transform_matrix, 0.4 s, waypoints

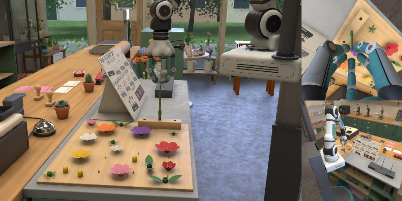R 356 327 205, 0 0 -100, -12 99 0, 22, tips 0 -19 147, 18 -6 147, 11 15 147, -11 15 147, -18 -6 147. Base. Camera -220 1408 484, 47 -83 -29, -87 -50 1
matrix: -0.993 -0.118 -0.002 0.356 -0.118 0.993 0.002 0.327 0.002 0.003 -1.000 0.205; gripper: 0.022; thumb: 0.000 -0.019 0.147; index: 0.018 -0.006 0.147; middle: 0.011 0.015 0.147; ring: -0.011 0.015 0.147; little: -0.018 -0.006 0.147
base: 0.000 0.000 0.000

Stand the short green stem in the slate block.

matrix: -0.993 -0.118 -0.002 0.355 -0.118 0.993 0.002 0.326 0.002 0.003 -1.000 0.092; middle: 0.011 0.016 0.147; ring: -0.011 0.015 0.146
